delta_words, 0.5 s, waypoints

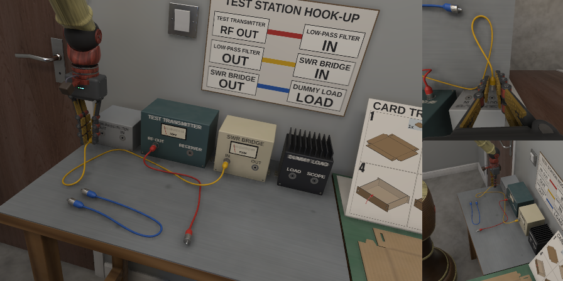R -292 437 787, 0 100 0, -98 0 19, 13. Camera 495, 5 46 88, 99 -11 0

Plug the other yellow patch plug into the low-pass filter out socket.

R right 2 down 1 tipaway 0 close 13
